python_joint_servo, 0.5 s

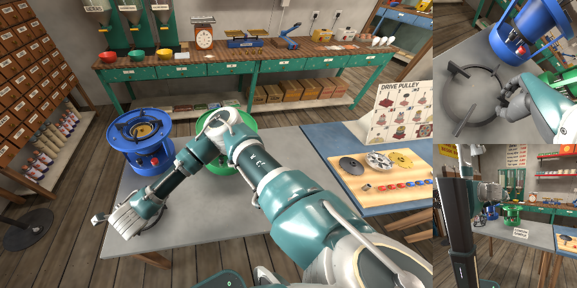R joints 80 5 -116 106 43 -93 128, 431 80 30, -1 -7 -100, 96 -30 1, 29, tips 18 24 124, 21 69 126, 4 69 125, -10 39 100, -21 39 59. Torso joints 744. Base. Head -23 48. Camera 126 -32 643, 61 -26 -74, -39 -92 0
arm.servo_j([1.389, 0.084, -2.029, 1.842, 0.750, -1.626, 2.232])
arm.gripper.move(0.029)
arm.move_thumb(0.018, 0.024, 0.124)
arm.move_index(0.021, 0.069, 0.126)
arm.move_middle(0.004, 0.069, 0.125)
arm.move_ring(-0.010, 0.039, 0.100)
arm.move_little(-0.021, 0.039, 0.059)
torso.move(0.744)
base.move(0.000, 0.000, 0.000)
head.move(-0.400, 0.837)

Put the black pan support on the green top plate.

arm.gripper.move(0.006)
arm.move_thumb(0.020, 0.043, 0.122)
arm.move_index(0.021, 0.056, 0.123)
arm.move_middle(0.005, 0.057, 0.120)
arm.move_ring(-0.011, 0.041, 0.108)
